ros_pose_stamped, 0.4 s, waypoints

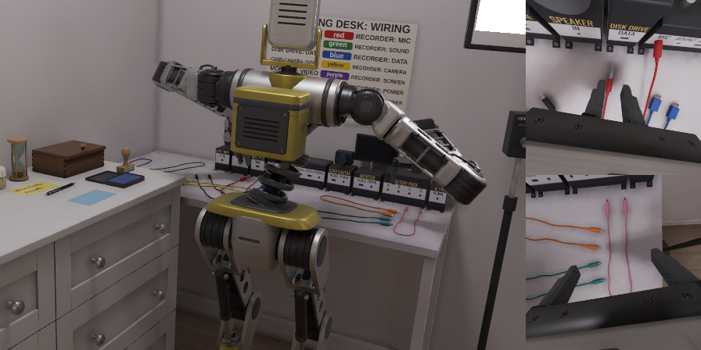R 384 -321 882, 46 8 -88, 17 -99 0, 110. L 519 312 819, 42 -7 -91, -17 -99 0, 24. Base. Camera -1416 -510 1346, 90 35 -26, 38 -92 8
right_pose: {position: {x: 0.3842, y: -0.3213, z: 0.8825}, orientation: {x: -0.966, y: -0.083, z: -0.242, w: 0.022}}
right_gripper: {position: 0.1100}
left_pose: {position: {x: 0.5188, y: 0.3121, z: 0.8194}, orientation: {x: 0.973, y: -0.082, z: 0.215, w: 0.019}}
left_gripper: {position: 0.0242}
base: {forward: 0.0000, left: 0.0000, turn_left: 0.000}

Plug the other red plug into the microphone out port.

right_pose: {position: {x: 0.3841, y: -0.3214, z: 0.8825}, orientation: {x: -0.966, y: -0.083, z: -0.242, w: 0.022}}
left_pose: {position: {x: 0.5212, y: 0.3148, z: 0.7559}, orientation: {x: 0.974, y: -0.076, z: 0.214, w: 0.017}}
base: {forward: 0.0001, left: 0.0000, turn_left: 0.000}
